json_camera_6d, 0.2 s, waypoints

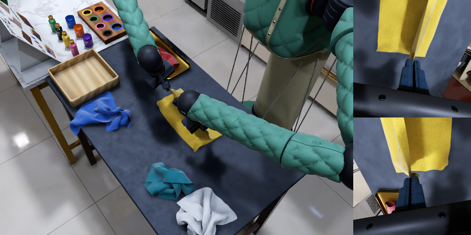R -40 -131 1342, 27 38 88, -75 66 -6, 2. L 101 36 1208, 27 38 88, 75 -66 6, 2. Base. Camera 1104, 0 -58 -81
{"right": {"position": [-0.040, -0.131, 1.342], "rotation": [0.608, 0.645, -0.464, -0.748, 0.662, -0.060], "gripper": 0.002}, "left": {"position": [0.101, 0.036, 1.208], "rotation": [-0.605, -0.646, 0.465, 0.748, -0.661, 0.056], "gripper": 0.002}, "base": [0.000, 0.000, 0.000]}

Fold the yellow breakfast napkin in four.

{"right": {"position": [-0.054, -0.112, 1.351], "rotation": [0.608, 0.647, -0.460, -0.741, 0.670, -0.036], "gripper": 0.005}, "left": {"position": [0.086, 0.056, 1.220], "rotation": [-0.605, -0.648, 0.462, 0.742, -0.670, 0.033], "gripper": 0.000}, "base": [0.000, 0.000, 0.000]}
